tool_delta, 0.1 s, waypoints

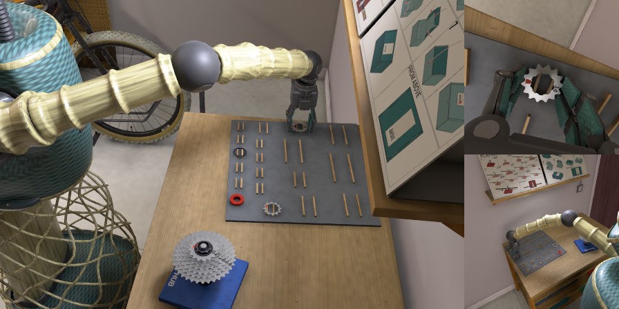R 239 1013 1265, 0 100 0, 100 0 -2, 56. Camera 1044, 1 67 74, 100 -1 0

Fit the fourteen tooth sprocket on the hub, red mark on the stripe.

R458480456500500501493
